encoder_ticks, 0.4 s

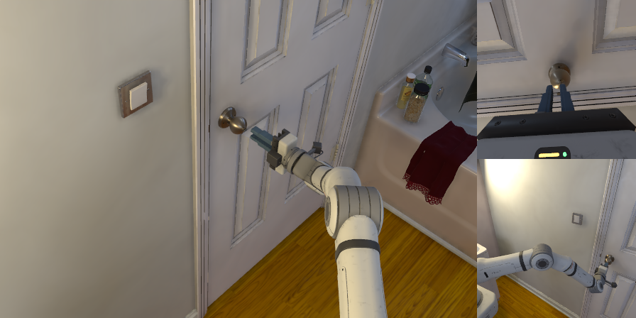R joints 58 72 62 -58 -61 -52, 648 -617 1001, 99 -17 -1, -1 0 -100, 13. Torso joints 570. Camera 121 337 2016, 36 -60 -72, -83 -56 5
2703,2862,2754,1386,1359,1458,13,570

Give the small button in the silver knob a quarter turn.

2686,2904,2681,1391,1382,1477,13,570
